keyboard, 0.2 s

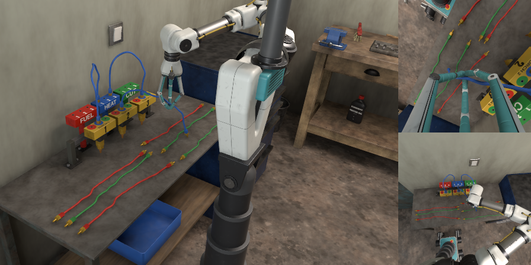R -58 757 1397, 0 100 0, -89 0 45, 0, tips 0 -4 200, 5 3 201, -4 4 201. Base. Camera 929, 4 53 85, 100 -8 0

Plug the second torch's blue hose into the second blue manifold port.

> z15
